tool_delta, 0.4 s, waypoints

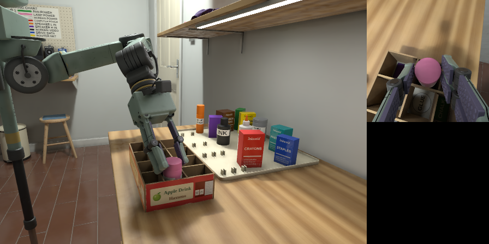R -22 193 428, 37 76 -53, -82 0 -57, 40. Base. Camera 1082, 0 26 97, 100 -2 0

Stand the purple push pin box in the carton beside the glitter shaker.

R508500491500500500511 B500500500
